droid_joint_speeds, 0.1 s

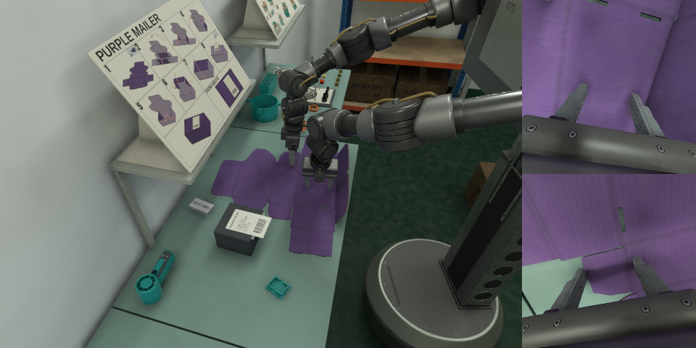R joints 65 14 -87 41 -67 -11 123, 608 -220 14, 1 5 -100, 17 98 5, 71. L joints 69 -12 -113 44 -54 6 51, 531 -60 16, -3 -20 -98, -99 16 0, 63. Torso joints 858. Base. Camera 670 771 841, 5 -73 -68, -100 -2 -5

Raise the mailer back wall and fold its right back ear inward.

[0.02, -0.01, 0.01, -0.01, -0.04, 0.02, 0.01, 0.36, 0.00, 0.01, 0.01, 0.02, 0.00, -0.01, 0.00, 0.43, 0.000, 0.000, 0.000, 0.00]
